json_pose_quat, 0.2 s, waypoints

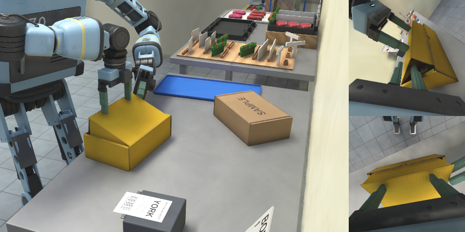R 392 37 143, 0 0 -100, -24 97 0, 110. L 375 149 121, 64 -75 -18, -32 -6 -94, 22. Base. Camera 1294 -691 659, -60 67 -44, 73 68 2
{"right": {"position": [0.392, 0.037, 0.143], "rotation": [0.001, -0.122, 0.992, 0.000], "gripper": 0.110}, "left": {"position": [0.375, 0.149, 0.121], "rotation": [0.135, -0.366, 0.673, -0.628], "gripper": 0.022}, "base": [0.000, 0.000, 0.000]}

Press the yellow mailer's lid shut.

{"right": {"position": [0.392, 0.037, 0.142], "rotation": [0.002, -0.122, 0.992, -0.002]}, "left": {"position": [0.355, 0.172, 0.126], "rotation": [0.135, -0.366, 0.673, -0.629]}}
